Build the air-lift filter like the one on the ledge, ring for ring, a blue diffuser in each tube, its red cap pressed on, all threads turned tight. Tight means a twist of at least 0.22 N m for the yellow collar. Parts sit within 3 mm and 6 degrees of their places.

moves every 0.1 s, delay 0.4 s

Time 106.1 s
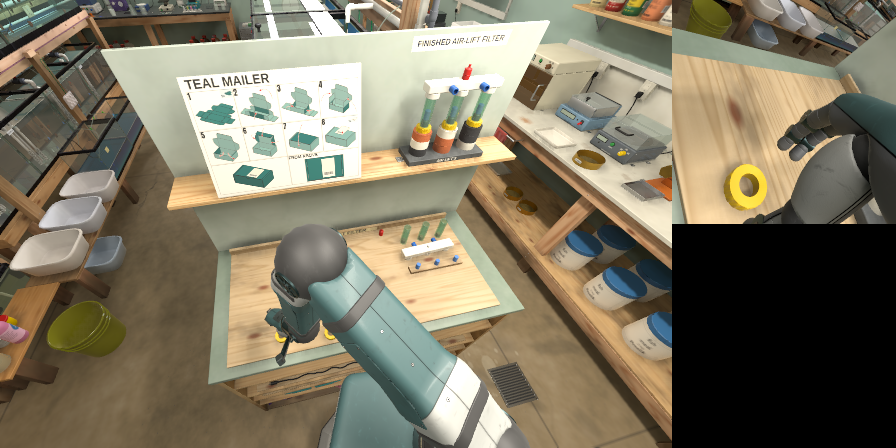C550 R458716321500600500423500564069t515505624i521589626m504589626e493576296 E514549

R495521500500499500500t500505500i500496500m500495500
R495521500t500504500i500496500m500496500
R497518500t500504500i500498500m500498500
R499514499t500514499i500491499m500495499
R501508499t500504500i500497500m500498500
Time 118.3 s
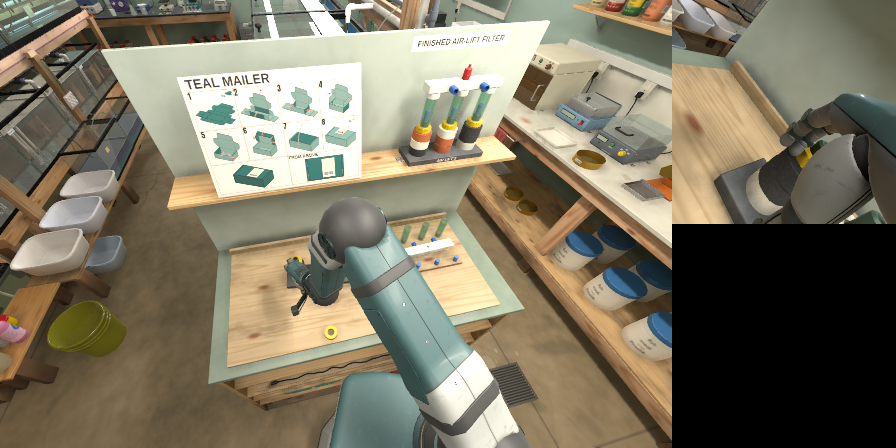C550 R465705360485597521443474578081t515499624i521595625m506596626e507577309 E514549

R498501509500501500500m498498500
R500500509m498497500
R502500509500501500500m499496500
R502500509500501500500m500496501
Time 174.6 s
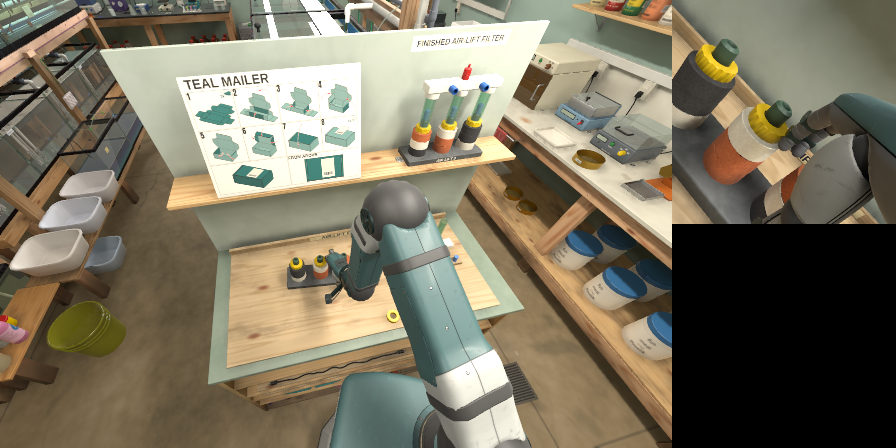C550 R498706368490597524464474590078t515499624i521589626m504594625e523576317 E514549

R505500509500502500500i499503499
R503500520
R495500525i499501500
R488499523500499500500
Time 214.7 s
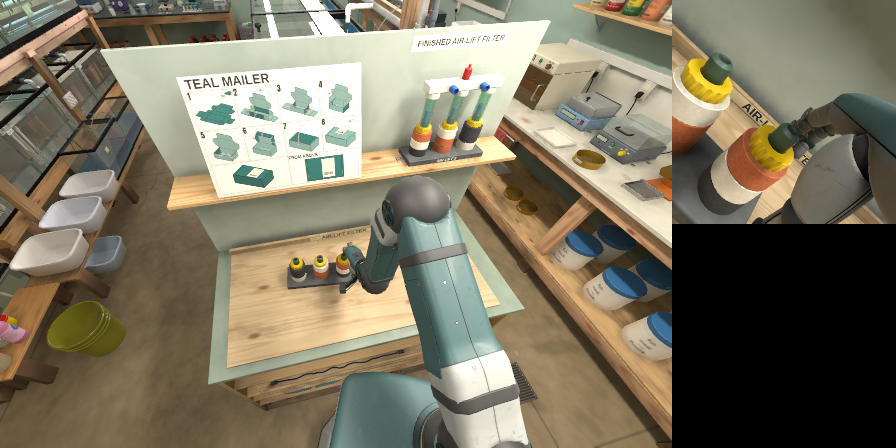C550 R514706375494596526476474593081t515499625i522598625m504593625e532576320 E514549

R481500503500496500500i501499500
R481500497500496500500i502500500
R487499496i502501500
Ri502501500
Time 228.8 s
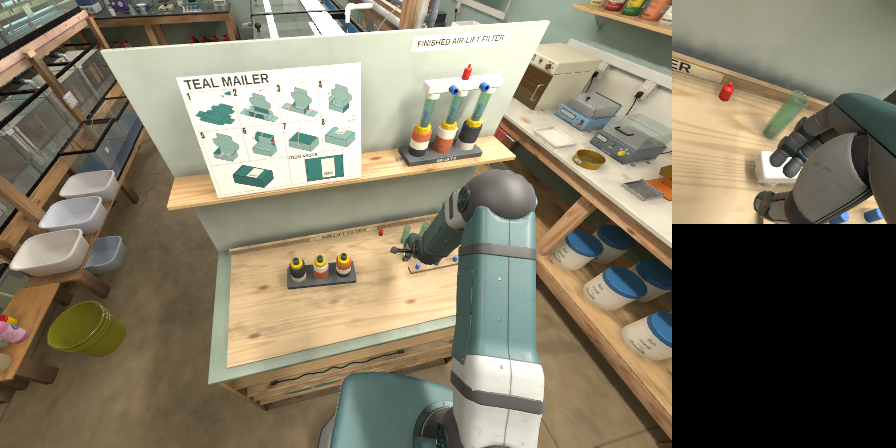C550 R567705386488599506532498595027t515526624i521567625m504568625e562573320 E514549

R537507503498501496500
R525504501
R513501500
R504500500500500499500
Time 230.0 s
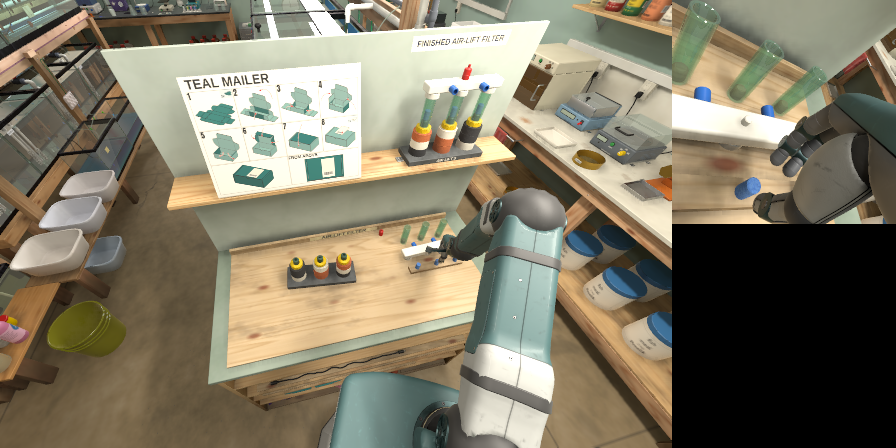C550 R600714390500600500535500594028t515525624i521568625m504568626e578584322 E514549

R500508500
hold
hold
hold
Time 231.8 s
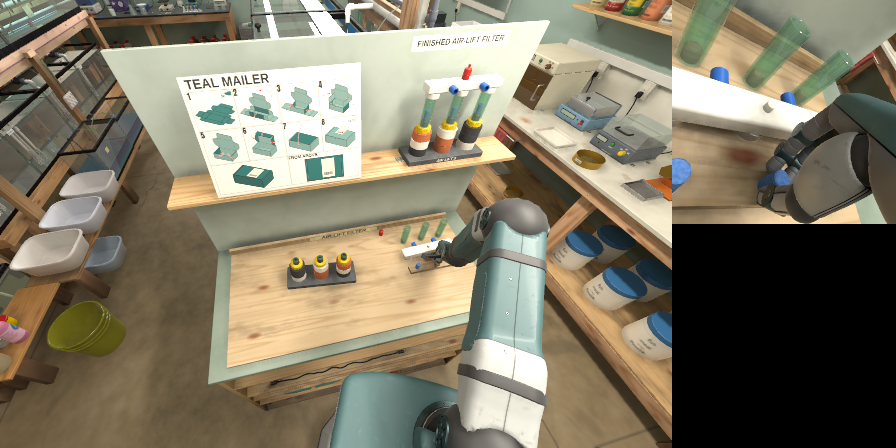C550 R599722390500600500535500594011t516532625i521559625m504557626e579591324 E514549

R491479499500498500500t500505499
R475475497500496500500m501496498
R460475496500493500500
R452476495500491500500
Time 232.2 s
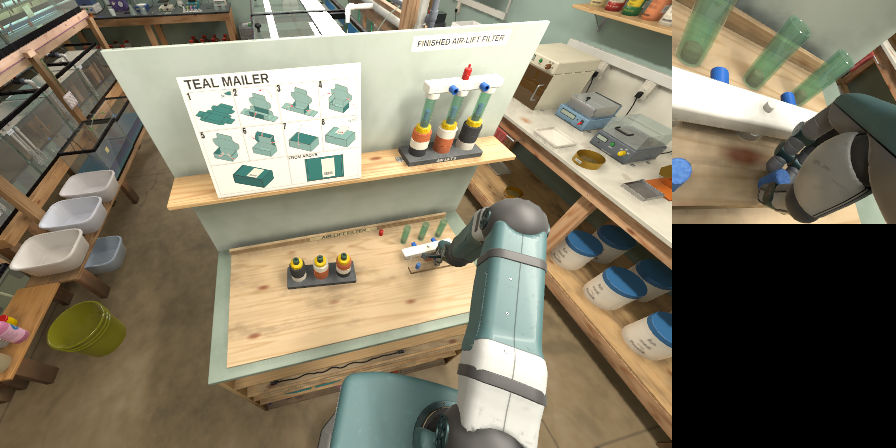C550 R599722390500600500535500594009t516534624i521559625m504557626e579591324 E514549

R449477495500491500500t500507498
R447478494500490500500i499496499
R446479494500490500500t500508498
R445480495499490500500
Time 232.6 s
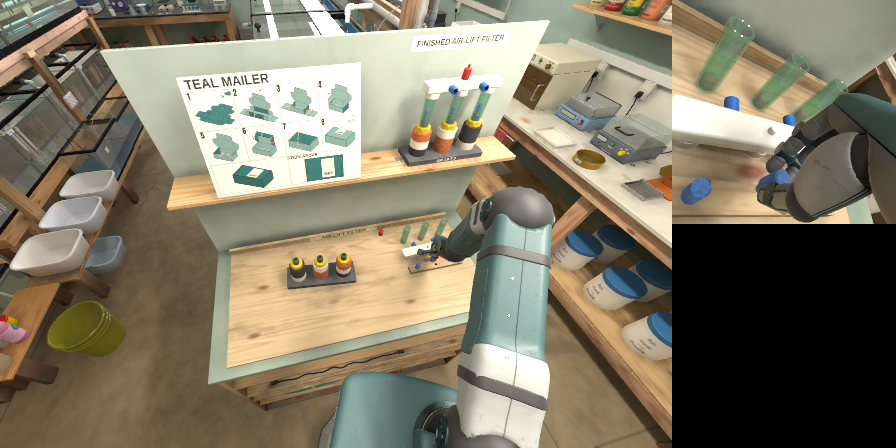C550 R588711389500600500528500596009t516534624i521559625m504557625e571579321 E514549

R445481495499490501500
R445482495500489500500
R444483494500489500500
R444483495500489500500
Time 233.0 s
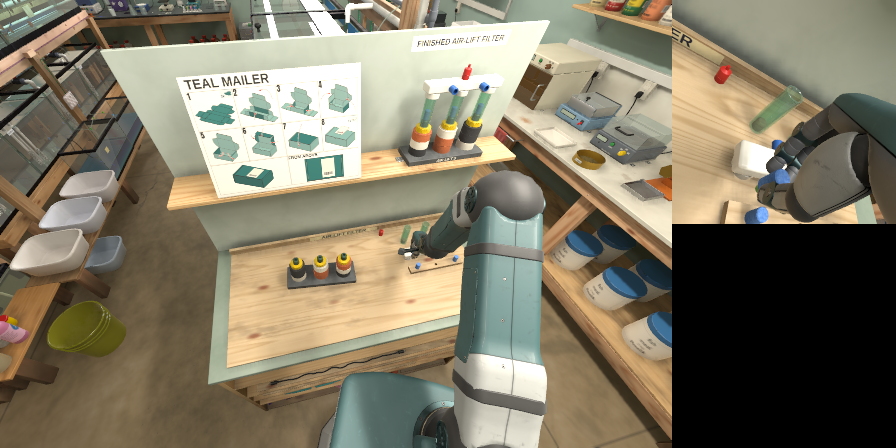C550 R569703387501600501516499599009t516534624i521559625m504557625e562572319 E514549

R444483495499489500500
R444484494500488500500
R443484494500488500500
R443485494500489501500
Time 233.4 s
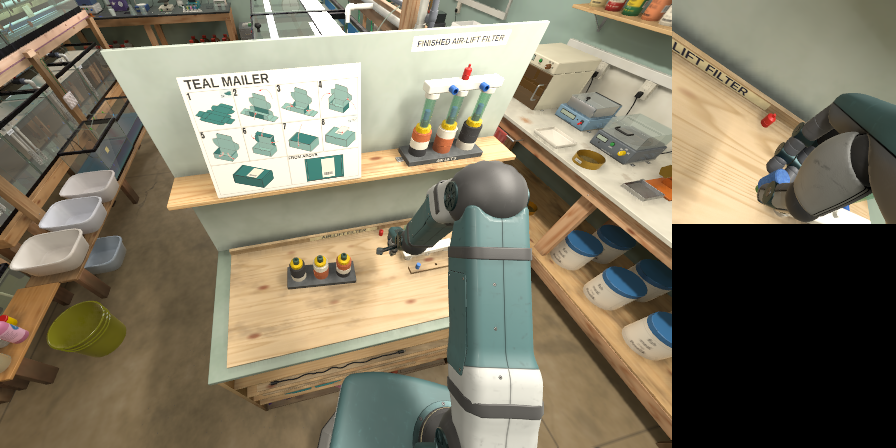C550 R547696384500600501500499600009t516534624i521559625m504557626e551565315 E514549

R443486494500489501500
R443487494500489500500
R442488494500489500500
R442490493500489500500t500507498i500496499
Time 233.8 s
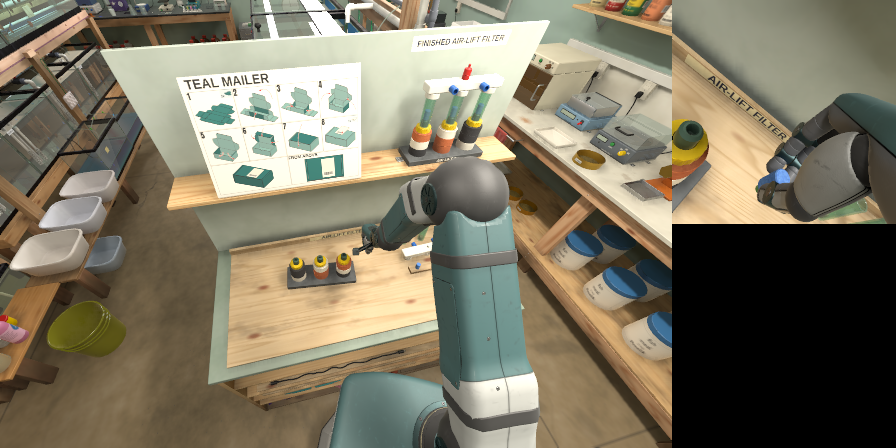C550 R525689382501600500483500599009t516534625i521559625m504557626e540560310 E514549

R442492493500489500500t500506498i500497499
R442495493500489500500t500507498i500496499
R443499493500490501500t500506498i500497499m500496499
R445505493500491501500
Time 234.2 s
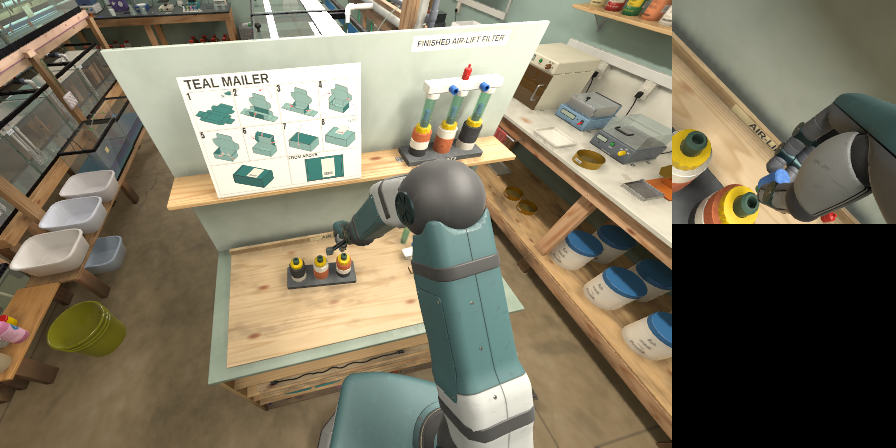C550 R502683380500600500467500594009t516534625i521559625m504557626e531558306 E514549

R456512494500493500500
R471518496500495500500t500507498
R485517498t500508498i500496499m500496498
R494509498t499506498i500498499m500497498
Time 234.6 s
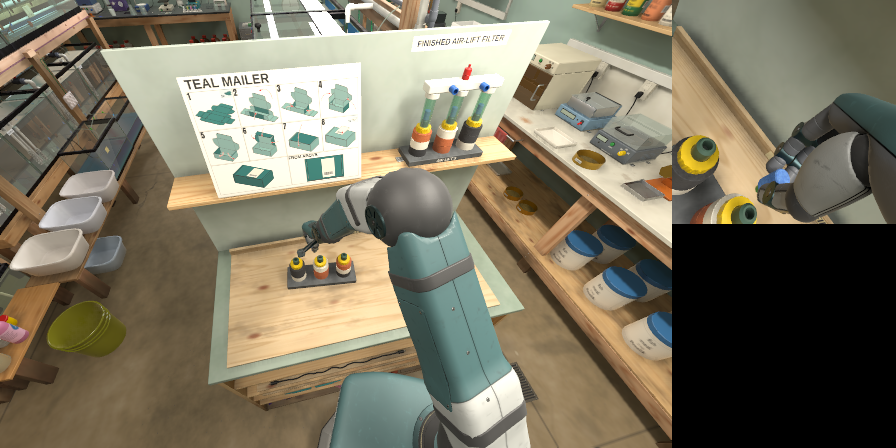C550 R478681377500600500453500588009t516534624i521559625m504557626e521560304 E514549

hold
hold
Rt500505499
R500502501500500500500
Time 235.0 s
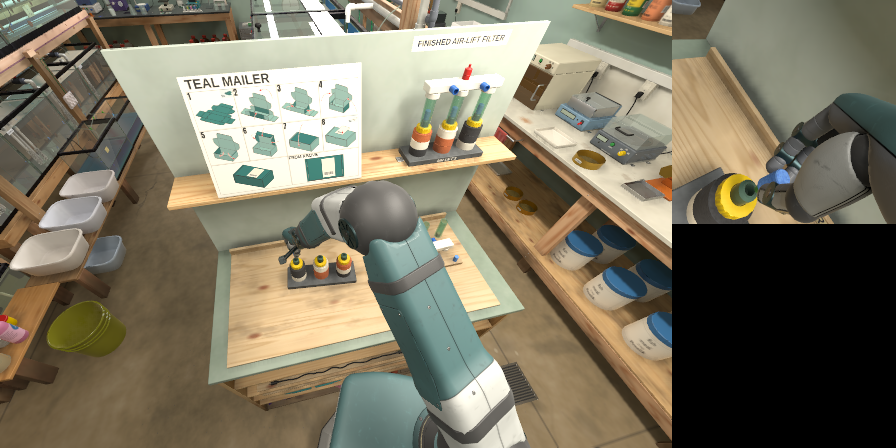C550 R465687375500600500446500584009t516534624i521559625m504557626e514567306 E514549

R501505501
R501506500
R501507500
R500507500
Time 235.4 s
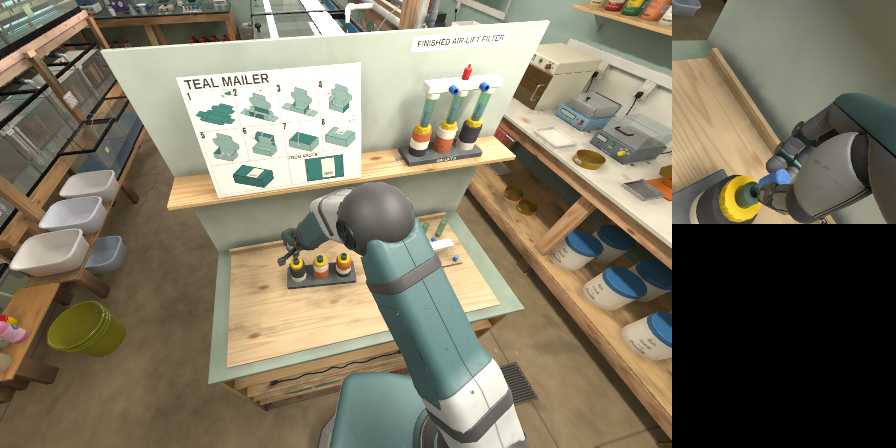C550 R465688375500600500446500584009t515534624i521559625m504557625e514567306 E514549

R500508500
R500506499
hold
hold
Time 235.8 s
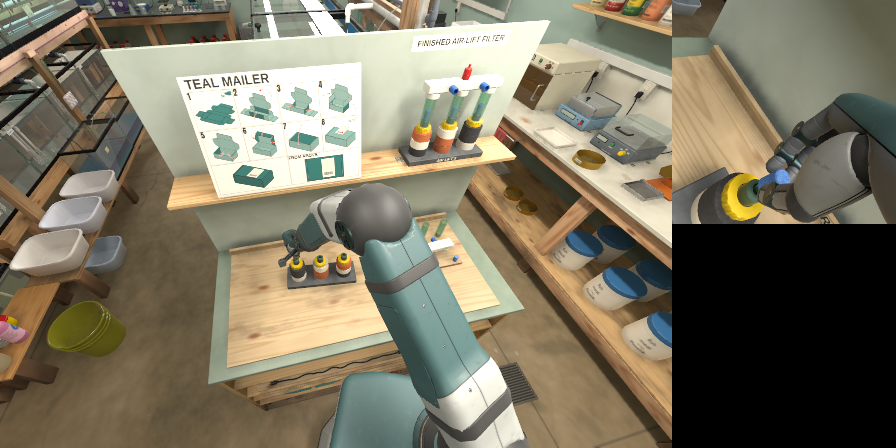C550 R465690375500600500446500584009t515534624i521559625m504557625e513569307 E514549

hold
hold
Rt500503500i500499500m500498500
Rt500501500i500500501m500499500
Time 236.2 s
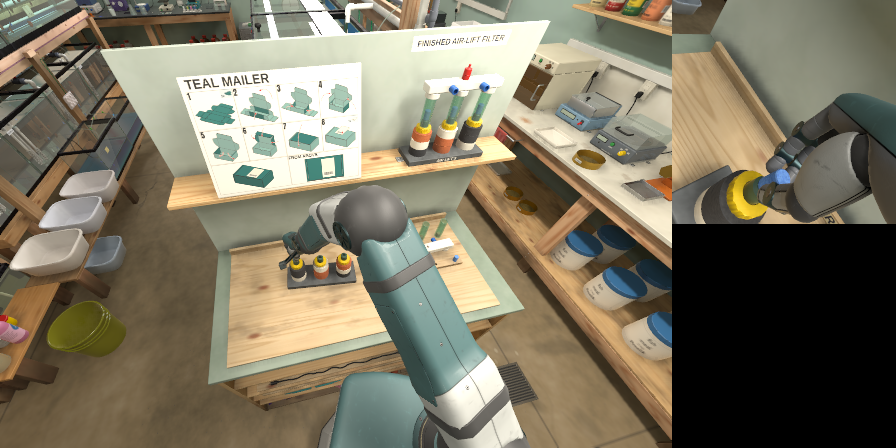C550 R465692375500600500446500584009t515534624i521559625m504557625e513570308 E514549

Rt500498500i500502500m500502500
Rt500496500i500504500m500504500
Rt500491499i500510499m500510499
Ri500509500m500511500
Rt500495500i500505500m500508500
Rm500503500
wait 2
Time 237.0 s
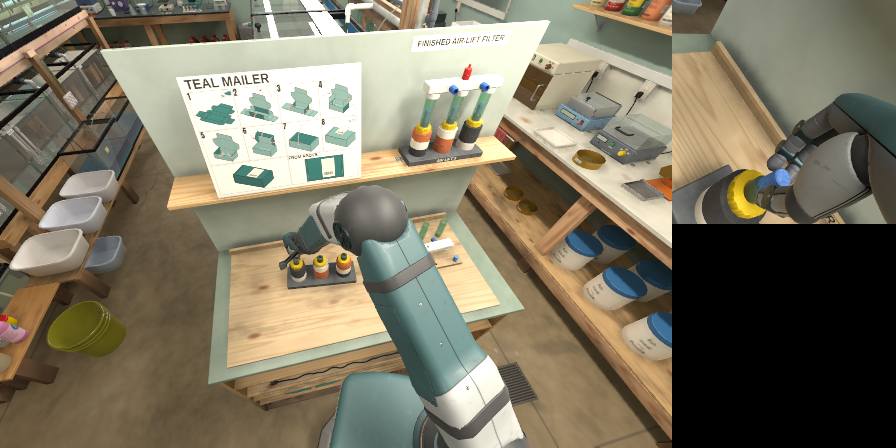C550 R465693375500600500446500584021t515528624i522565625m504563625e513570308 E514549

R501492500
R503480500
R515474502500502500500
R534478504500506500500
R549488505500509500500
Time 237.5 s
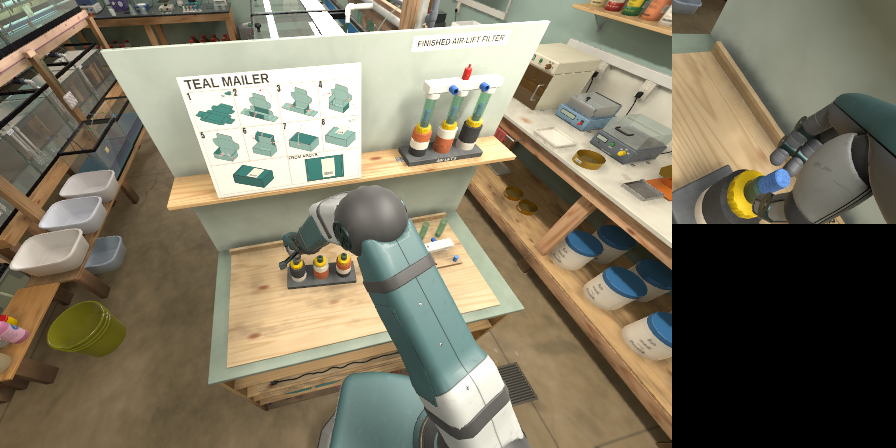C550 R465693375500600500446500584029t515525625i522568625m504569625e513570308 E514549

R556496506500510500500
R557501507500511500500
R557504507500511500500
R558507507500511500500
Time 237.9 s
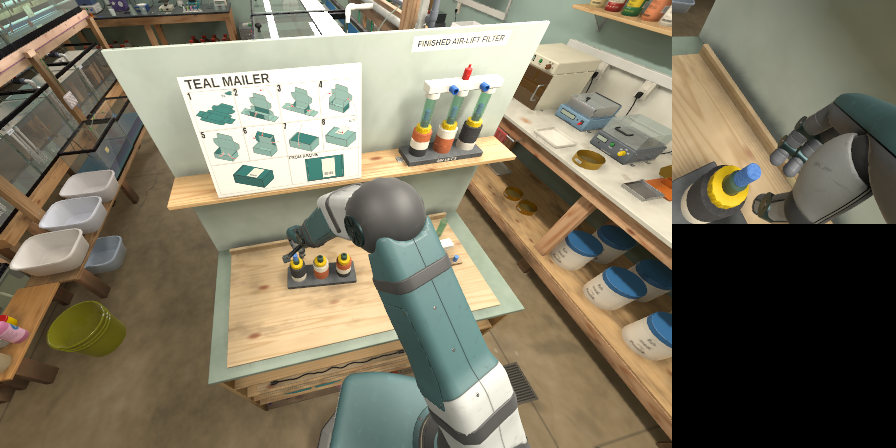C550 R474683376500600500451500587029t515525625i522568625m504569625e520562305 E514549

R558508507500511499500
R558508507500511499500
R558509507500511500500
R558510507500512500500
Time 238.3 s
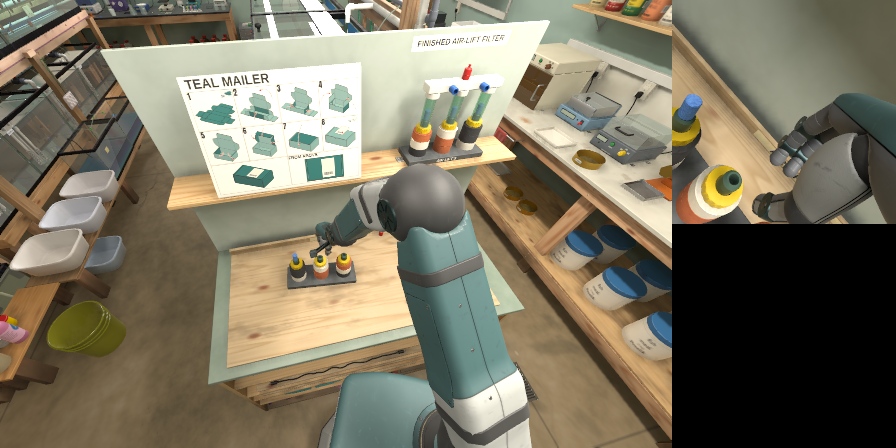C550 R497684379499600500465499594029t515525625i522568625m504569625e530559306 E514549

R558510507500512500500
R558511507500512499500
R558512506500511499500
R558511506500511499500
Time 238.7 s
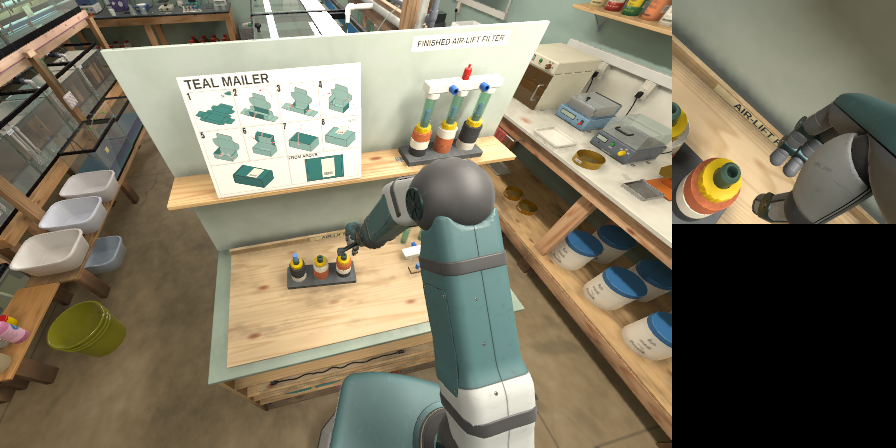C550 R517687381500600500479500598029t515525625i522568625m504569625e537560309 E514549

R557512506500512500500
R557512507500512500500
R558513506500511500500
R558512506500511499500
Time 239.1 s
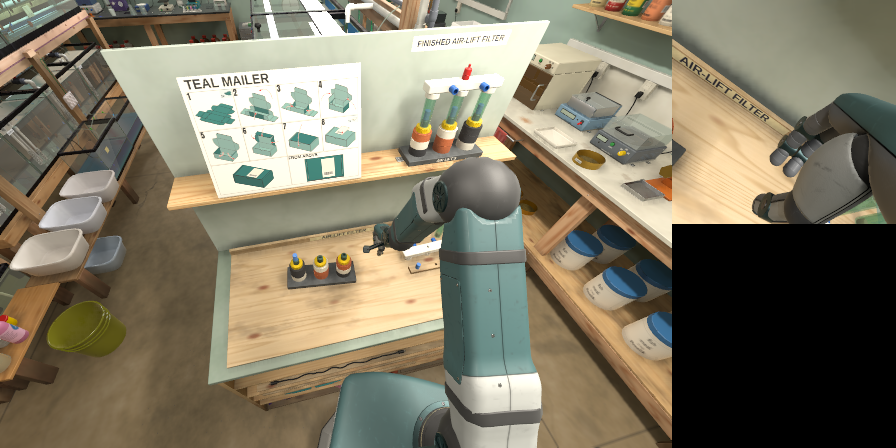C550 R543692384500600500498500600029t515525625i522568625m504569625e550563313 E514549

R557513505500511499500
R557513505500510500500
R557513506501510500500
R557513506501510499500
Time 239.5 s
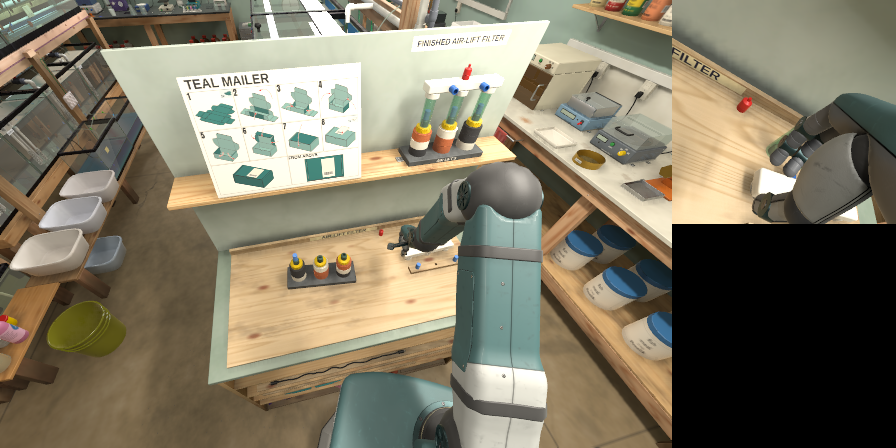C550 R563697387500600500512500599029t515525625i522568625m504569625e558567316 E514549

R557514505500510500500
R555514505500509500500
R553513505500508499500
R547511504501507499500
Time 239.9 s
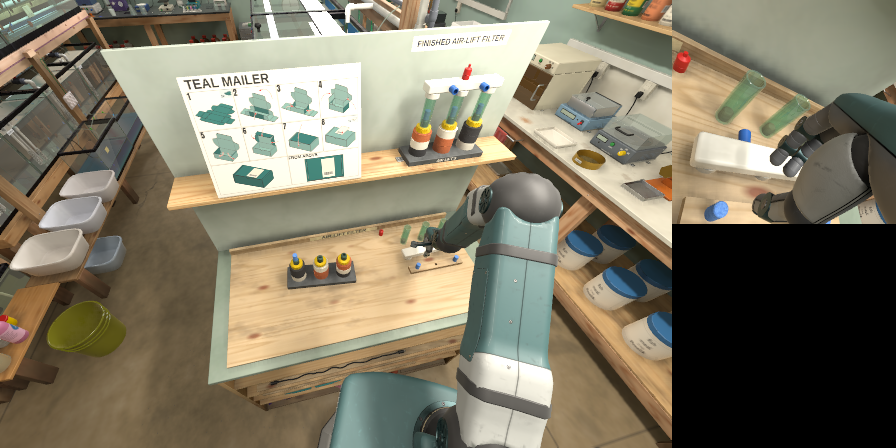C550 R589703390500600500529500596029t515525625i522568625m504569625e573576319 E514549

R538509503501506500500
R525506502500504500500
R512503500
hold
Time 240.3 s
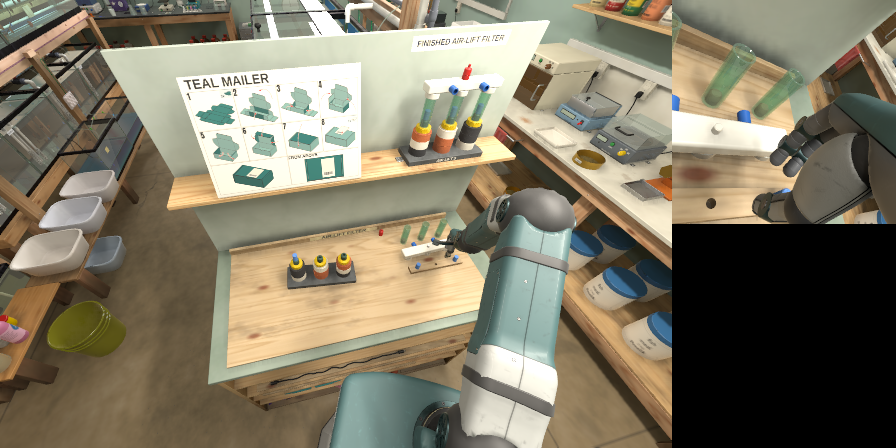C550 R611709393500600500541500591029t515525625i522568625m504569625e583584319 E514549

hold
hold
hold
R499508502
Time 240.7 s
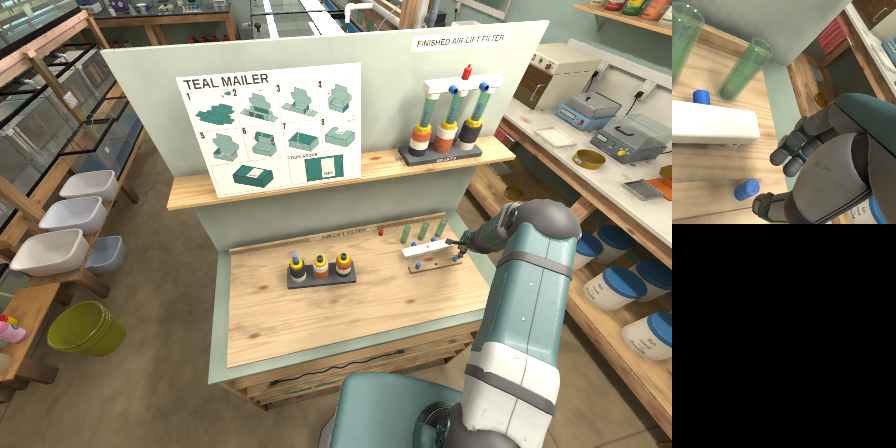C550 R619711394500600500545500589029t515525625i522568625m504569625e586587319 E514549

R498516504
R498521504500499500500
R499522503
R499519501
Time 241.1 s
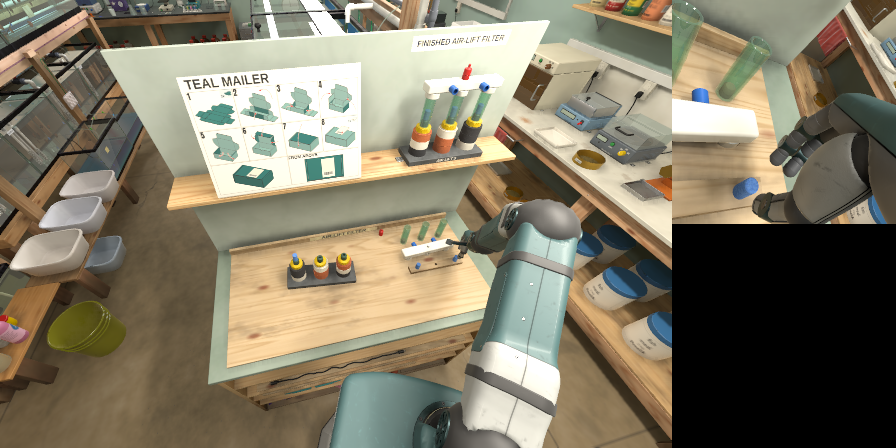C550 R619711393500600500545500589029t515525625i522568625m504569625e586587319 E514549

R500514500
R500507499
R500502500
hold
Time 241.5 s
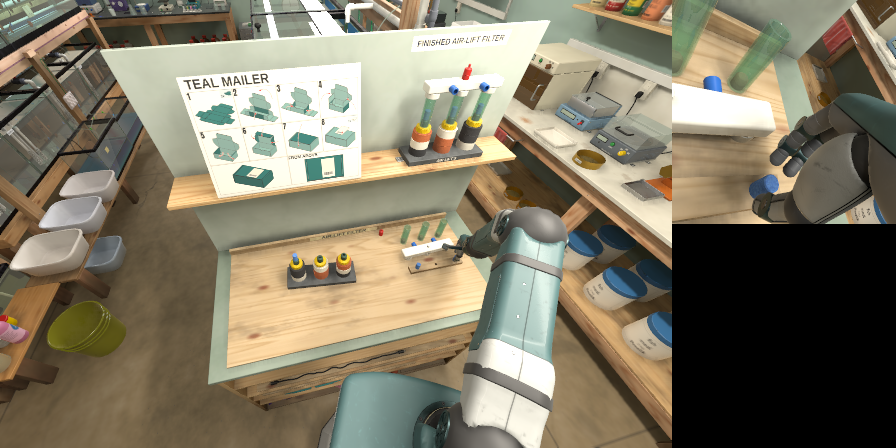C550 R619720395500600500544500590029t515525625i522568625m504569625e587594322 E514549

hold
Rt500507500i500496500m500495500
hold
Ri500496500m500495500
Rt500506500i500496500m500495500
Rt500505500i500496500m500495500
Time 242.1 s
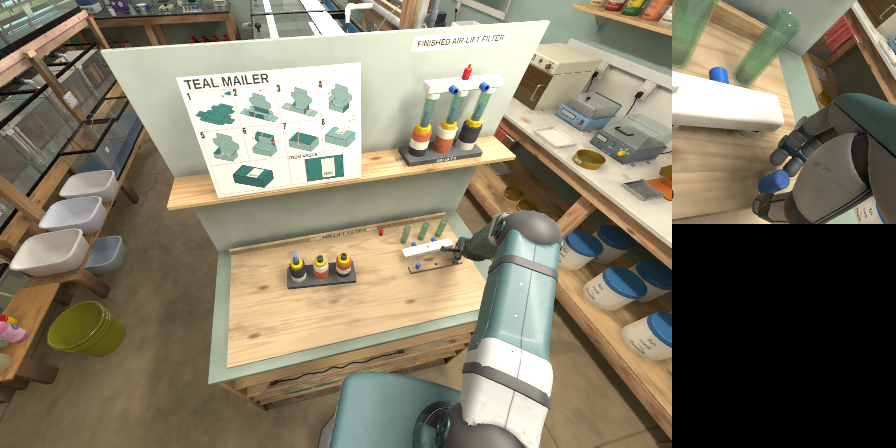C550 R619723395500600500544500590029t515525625i522568625m504569625e587597323 E514549

Rt500505500i500496500m500495500
Rt500505500i500496500m500495500
Rt500501499i500496500m500499500
Rt500503499i499499500
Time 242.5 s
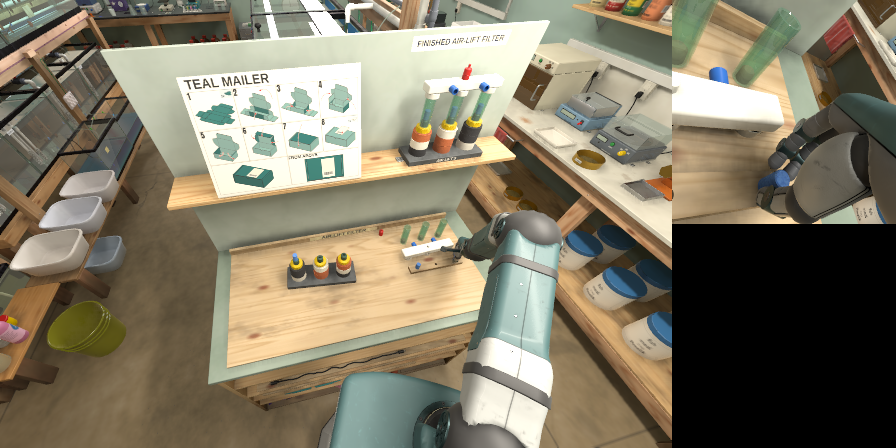C550 R619723395500600500544500590016t515532625i521564625m504563625e587597323 E514549

Rt500508498i499498499m500498499
R500499500t500511497i499497498m500497498
R500492500t500508498
R497484499i500495499m501496499
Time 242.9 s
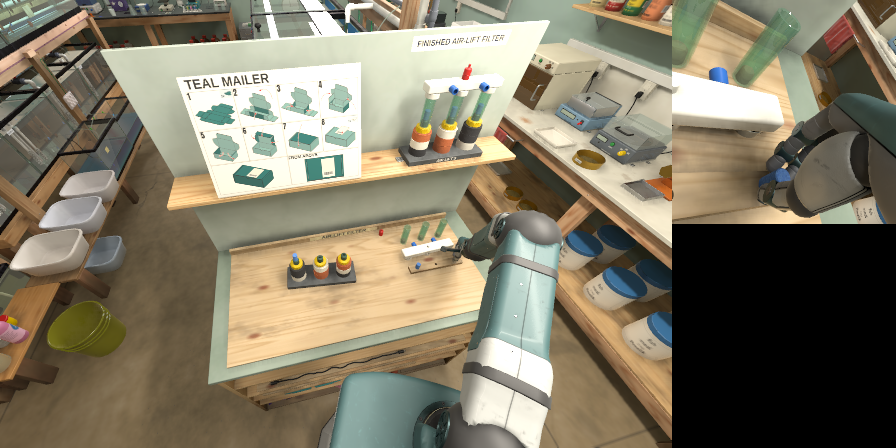C550 R619722395500600500544500590010t516535625i522560626m504559626e587597323 E514549

R482480498500497500500t500507498i500495499m501496499
R466481496500494500500
R454481495500493500500
R450482494500492500500
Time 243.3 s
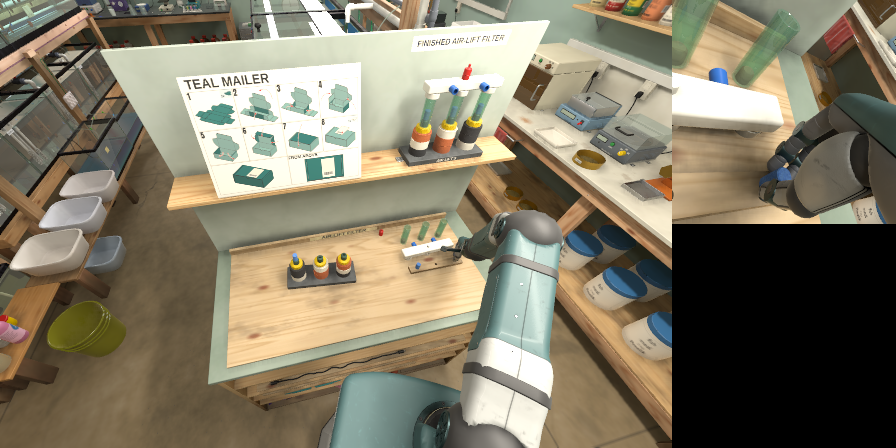C550 R619721395500600500544500590008t515536625i521560625m503559625e587596322 E514549

R448482494500491500500t500508497
R447482494500491500500
R447483494500491501500
R447483494500491501500i500495498
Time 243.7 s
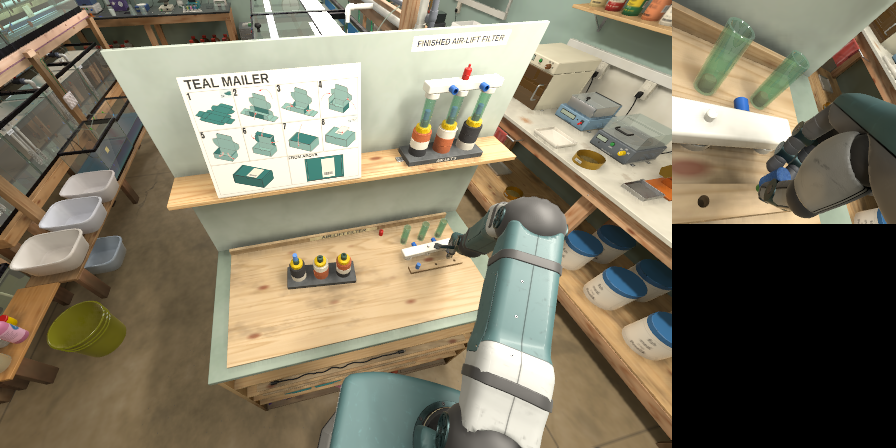C550 R607713393500600500539500592008t515536625i521560625m504559626e581586321 E514549

R446483494499490500500
R446484494499490500500
R446485494500490500500
R446485494500490501500
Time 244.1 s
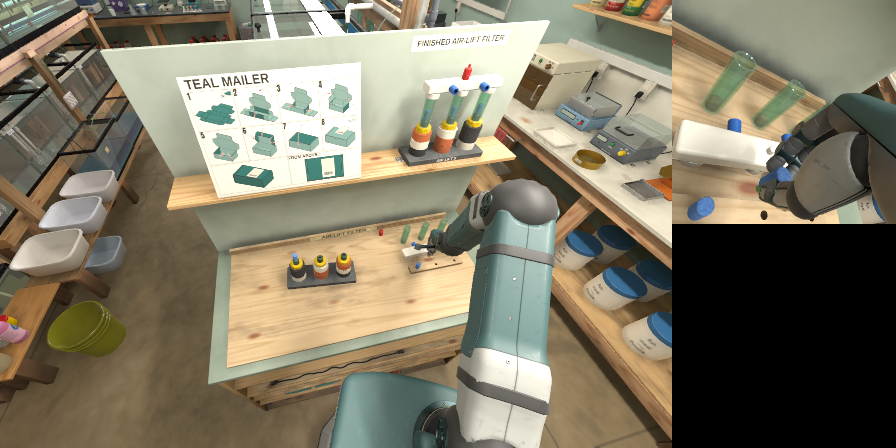C550 R586706391501600501526499596008t515536624i521560625m504559626e570576320 E514549

R446484494500489500500
R445484494499489500500
R445486493499489501500
R444486493500489501500
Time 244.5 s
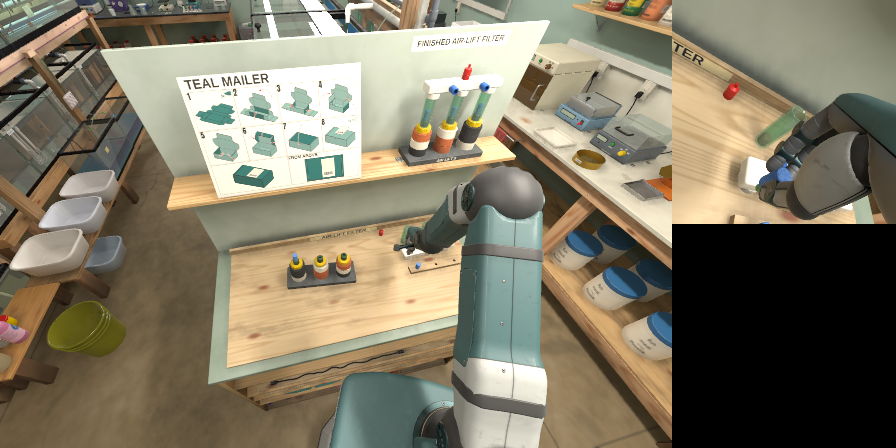C550 R564699388501600501512499599008t515536624i522560625m504559626e559569317 E514549

R445487493500489500500
R445487494500489500500
R444488494500489500500
R444489493500489500500
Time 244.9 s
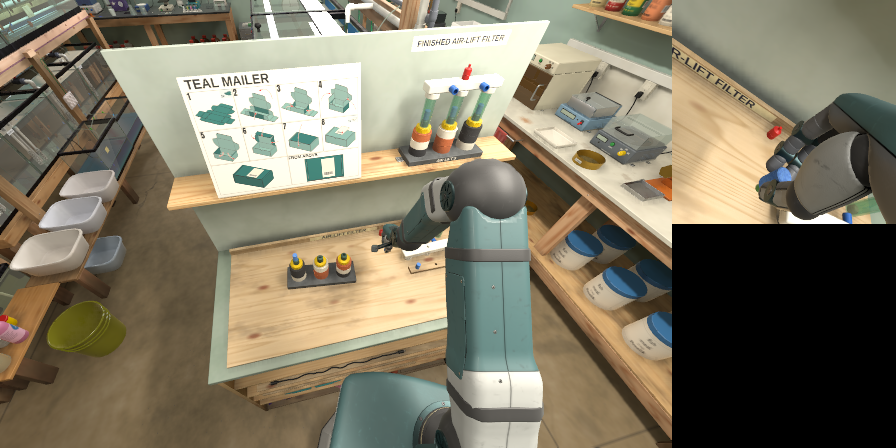C550 R539692384500600500494500600008t515536624i522560625m504559626e546562312 E514549

R444490493500489500500
R444492493500489500500
R445496493500490501500
R449500493500491501500t501508498m500495498
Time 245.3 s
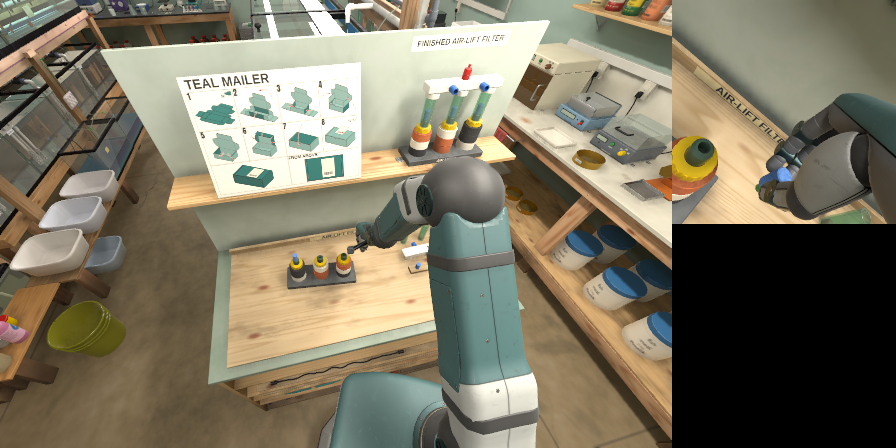C550 R520687382500600501480500598008t515536624i522560625m504559626e538560309 E514549

R461507494500493500500
R475512496500495500500
R487510498
hold
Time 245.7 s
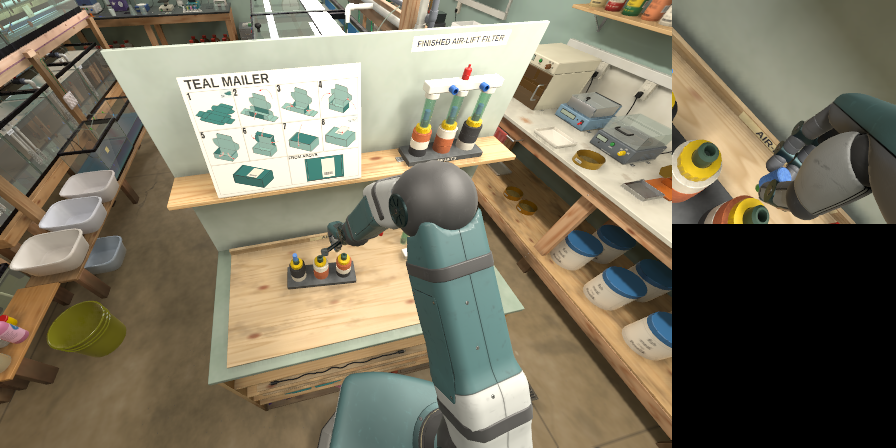C550 R498684379500600501465500594008t515536624i522560625m504559626e529559306 E514549

hold
hold
R501503499
R502506499
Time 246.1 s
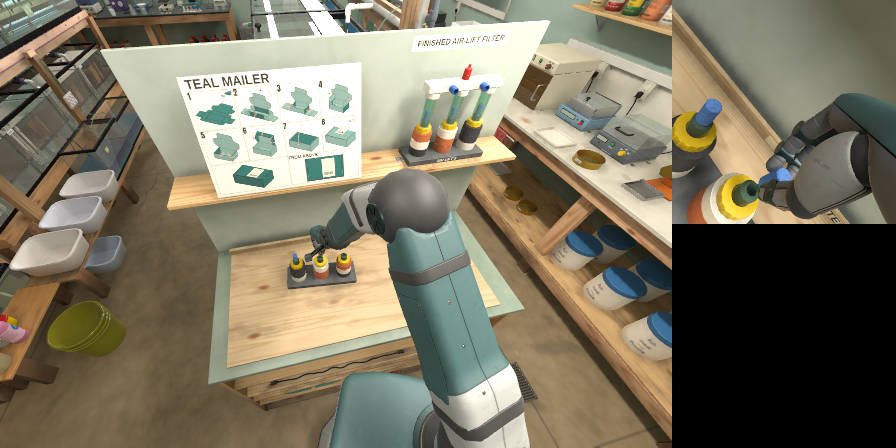C550 R486688378500600500458500591008t516536625i522559625m504558626e523563307 E514549

R502507499
R501507499
R500508499
R499508499
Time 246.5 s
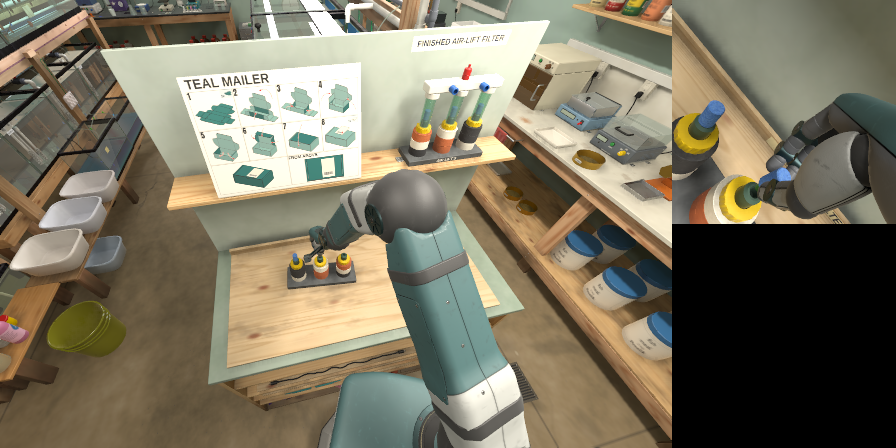C550 R486688378500600500458499591008t516536625i522559625m504558626e523563307 E514549

hold
R500501500
hold
hold
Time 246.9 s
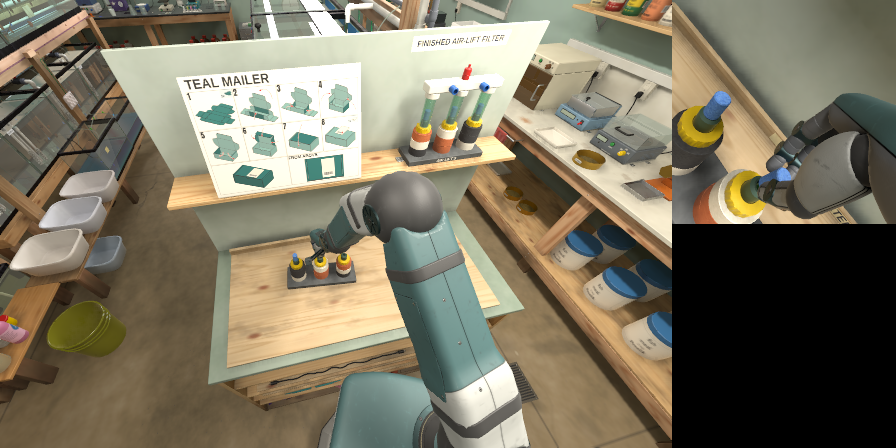C550 R486692377500600500458500591008t516536625i522559625m504558626e522566309 E514549

Rt499506498i499497499m500497498
Rt500502500i500499500m500499500
Rt500499500i500501500m500501500
Rt500497500i500503500m500503500
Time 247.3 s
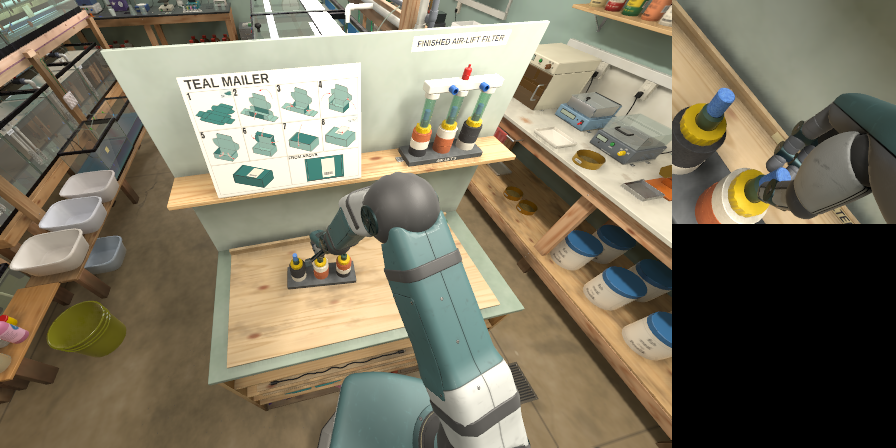C550 R486693377500600500458499591008t516536625i522559625m504558625e522566309 E514549

Rt500495500i500505500m500505500
Rt500489499i500511500m500511500
Rt499492499i500508500m500508500
Ri500503501
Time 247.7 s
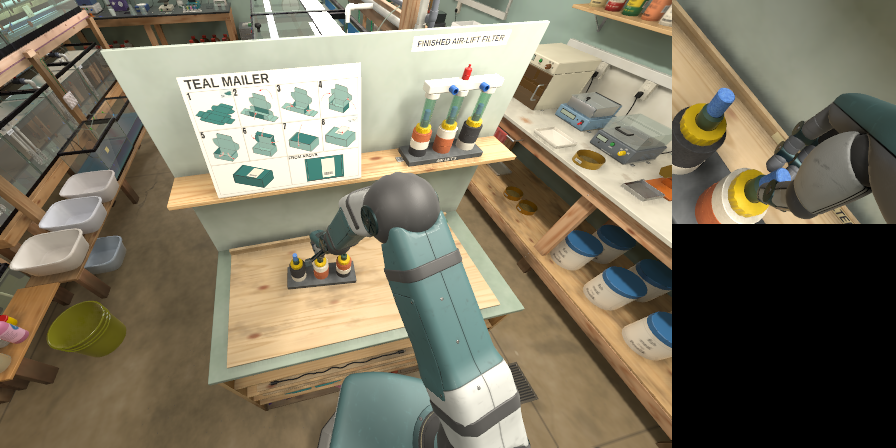C550 R486692377500600500458499591010t516535625i522560625m504559626e522566309 E514549

Rt499499500i500499500
hold
hold
hold
